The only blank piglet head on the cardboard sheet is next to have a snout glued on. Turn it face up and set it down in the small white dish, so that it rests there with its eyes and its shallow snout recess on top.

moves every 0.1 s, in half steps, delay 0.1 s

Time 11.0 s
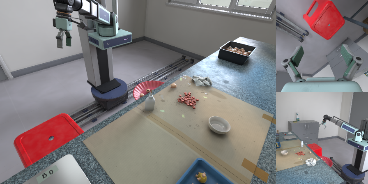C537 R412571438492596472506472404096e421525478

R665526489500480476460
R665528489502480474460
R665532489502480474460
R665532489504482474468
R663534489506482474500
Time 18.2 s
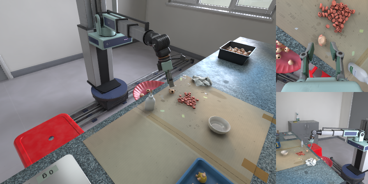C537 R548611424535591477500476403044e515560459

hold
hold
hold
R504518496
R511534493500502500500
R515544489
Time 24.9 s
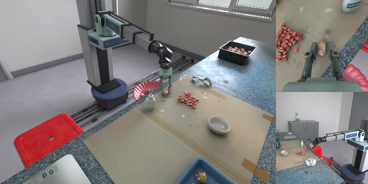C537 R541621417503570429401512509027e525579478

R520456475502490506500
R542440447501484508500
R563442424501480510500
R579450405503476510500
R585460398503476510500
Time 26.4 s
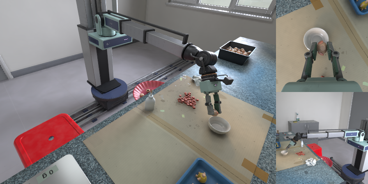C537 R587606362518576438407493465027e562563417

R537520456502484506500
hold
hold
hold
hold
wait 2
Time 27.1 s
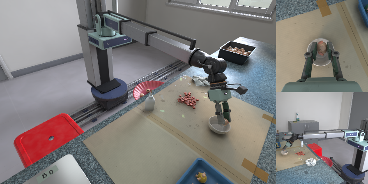C537 R592609356520577440410491458027e565565411

R502500500
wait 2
R498518504
R497536508
R497550510
R497550508
R498538504
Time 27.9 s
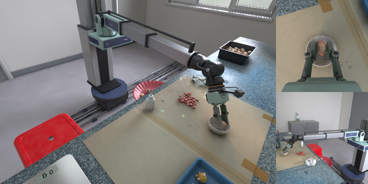C537 R591615357520577440410491458027e565571412

R498524502
R500514500
R500508500500500500510
R500504500500500500504
R500498502500500500507
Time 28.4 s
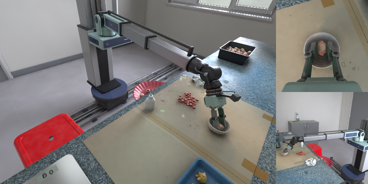C537 R591619358520577440410491458031e565574412

R497484508
R495466516
R490440527
R488416535500500500540
R487400541500500500540
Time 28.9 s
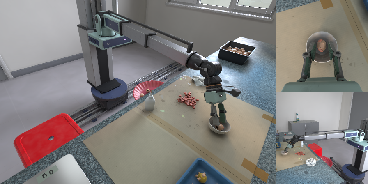C537 R590610361520577440410491458045e564566416

R487396541500500500540
R487402537500500500527
R488416531
R493444520
R497472510
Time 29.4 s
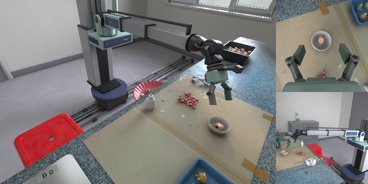C537 R587591369521577440410491458096e561549423

hold
hold
hold
hold
hold
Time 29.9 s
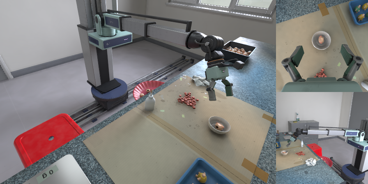C537 R587590369521577440410491458096e561548423

hold
hold
hold
hold
hold
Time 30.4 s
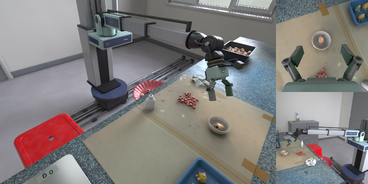C537 R587590369521577440410491458096e561548423

done
